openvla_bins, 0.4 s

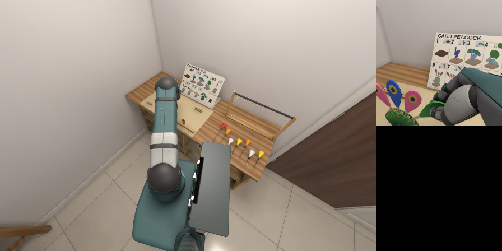R -132 -268 1124, -49 12 86, 63 -64 44, 0, tips 14 38 124, 21 51 125, 3 52 125. Base. Head -78 54. Camera 1718, 0 -58 -81

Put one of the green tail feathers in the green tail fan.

121 129 137 126 127 127 0 128 128 128 128 128 128 128 128 128 128 128 128 128 128
